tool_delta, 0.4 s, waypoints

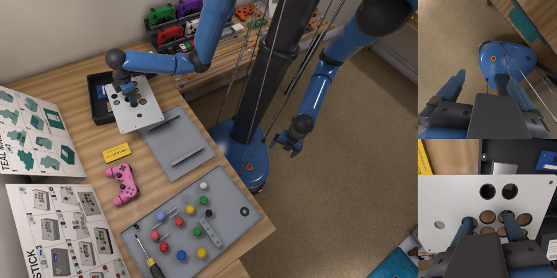R -283 844 645, 0 100 0, -59 0 81, 63. L 420 942 465, 0 100 0, -89 0 45, 94. Base. Camera 1734, 7 88 47, 100 -8 0

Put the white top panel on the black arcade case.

R551649502500501512490 L500500500 B500500500
